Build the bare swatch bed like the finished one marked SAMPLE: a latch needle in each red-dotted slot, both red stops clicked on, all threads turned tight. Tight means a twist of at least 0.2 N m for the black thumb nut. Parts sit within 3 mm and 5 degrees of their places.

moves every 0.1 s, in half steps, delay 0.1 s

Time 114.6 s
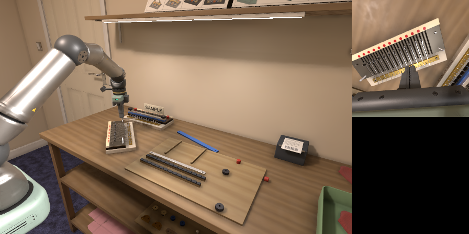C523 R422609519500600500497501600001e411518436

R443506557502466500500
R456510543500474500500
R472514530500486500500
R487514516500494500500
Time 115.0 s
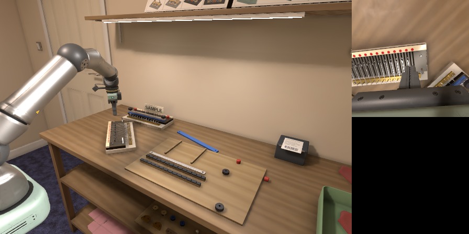C523 R412611529500600500477500597001e408524443

R495508505
R498502502
hold
hold
R500518500
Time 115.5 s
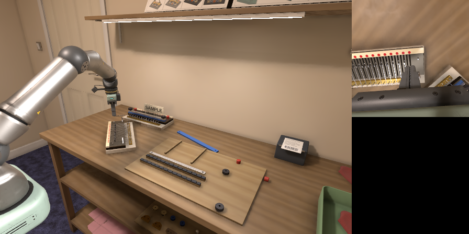C523 R411613530500600500476500597001e407525444

R500538500
R500552500
R500554500
R500540500
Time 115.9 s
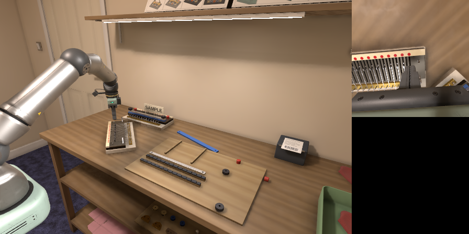C523 R411621530500600500476500597001e408529447

R500524500
R500510500
hold
hold
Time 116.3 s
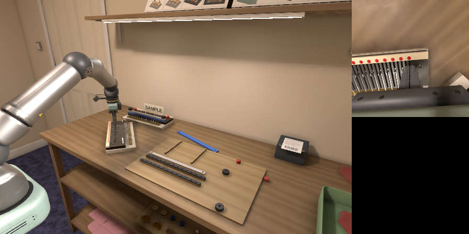C523 R411625530500600500476500597001e409530447

R500500500500500500510
hold
hold
R500500500
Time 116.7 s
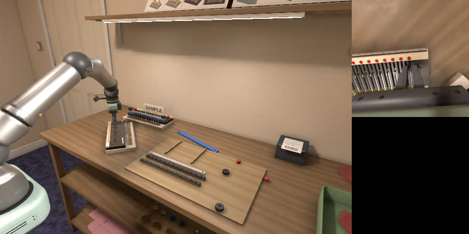C523 R411626530500600500476500597010e409530447

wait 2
R500490500
R500476500
R500458500
R500444500
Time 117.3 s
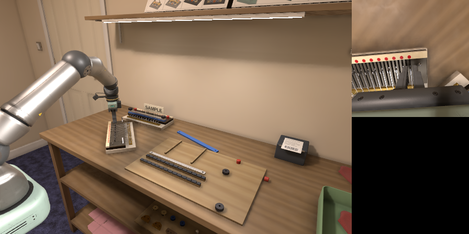C523 R411621530500600500476500597010e408528446

R500436500
R500436500
R500452500
R500470500
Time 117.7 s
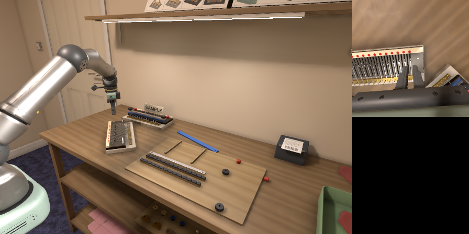C523 R411608530500600500476500597010e407523443

R500488500500500500500
hold
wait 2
B500498500
B500490500
